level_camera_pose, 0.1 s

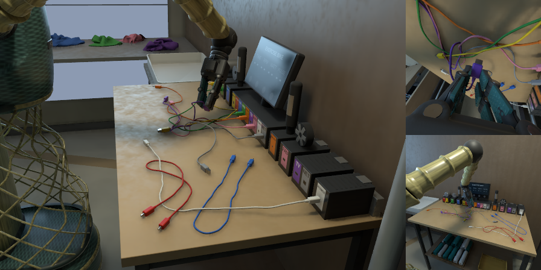R 18 419 1136, -26 79 -55, 90 0 -43, 19. Base. Camera 523, 1 43 90, 100 -2 0
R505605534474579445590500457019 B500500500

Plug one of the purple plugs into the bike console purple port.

R508605533473588462581500442000
